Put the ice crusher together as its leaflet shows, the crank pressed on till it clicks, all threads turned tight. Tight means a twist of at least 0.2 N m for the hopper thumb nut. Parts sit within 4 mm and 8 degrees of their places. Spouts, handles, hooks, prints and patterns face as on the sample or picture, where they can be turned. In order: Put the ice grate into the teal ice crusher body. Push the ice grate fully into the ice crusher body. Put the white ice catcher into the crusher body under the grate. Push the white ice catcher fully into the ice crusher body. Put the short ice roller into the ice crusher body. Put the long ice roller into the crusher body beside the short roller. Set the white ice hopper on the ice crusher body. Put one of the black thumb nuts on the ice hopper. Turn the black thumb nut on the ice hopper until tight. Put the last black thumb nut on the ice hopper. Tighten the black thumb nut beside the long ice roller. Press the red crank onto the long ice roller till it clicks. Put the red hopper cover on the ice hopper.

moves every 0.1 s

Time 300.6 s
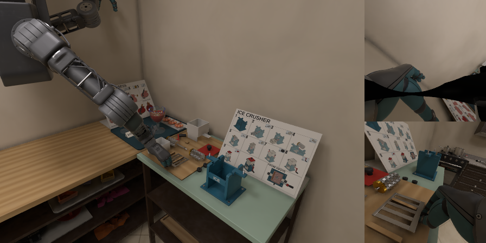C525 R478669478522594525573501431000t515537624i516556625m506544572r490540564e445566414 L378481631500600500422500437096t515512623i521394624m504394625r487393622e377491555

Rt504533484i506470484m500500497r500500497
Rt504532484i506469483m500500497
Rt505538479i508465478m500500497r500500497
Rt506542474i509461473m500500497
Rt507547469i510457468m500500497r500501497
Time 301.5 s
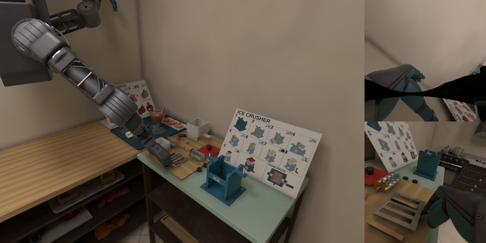C525 R478669479522594525573501431000t515539623i516559625m506544564r490541557e445566414 L378481631500600500422500437096t515512623i521394624m504394625r487393622e377491555

hold
hold
R500497499
R499494500
R499491500t508546466i513448458r500501500
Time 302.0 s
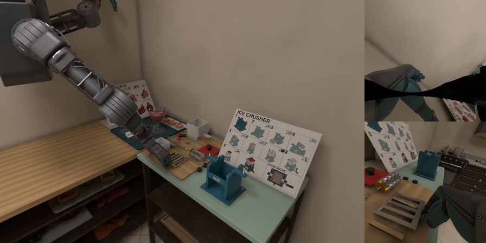C525 R478668479522594525573501431000t515542622i516561625m507545563r490542556e445566414 L378481631500600500422500437096t515512623i521394624m504394625r487393622e377491555

R500490500t508544467
R501489499t508542469i514446457
R501489499i514444456
R500490500t506534477i513446462m500500499r500501499
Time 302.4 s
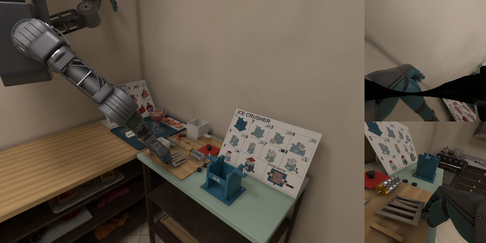C525 R478664478522594524572500431000t516547620i515566625m507545563r490543556e446564412 L378481631500600500422500437096t515512623i521394624m504394625r487393622e377491555

R499493501t504526484i511449469m500501498r500501498
R500496500t502519491i509453476m500501497
Rt502516493i509456479m500501499
Rt503523488i510453474
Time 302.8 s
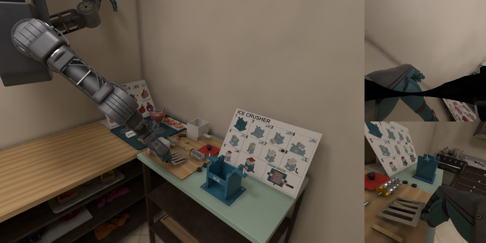C525 R477662479522594524573501431000t516543622i515563625m507546560r490544554e447564411 L378481631500600500422500437096t515512623i521394624m504394625r487393622e377491555

R500499501t505535479i511454470m500499502r500500501
Rt507545470i511456467
Rt508549465i512453462
R501499501t509549463i513451458
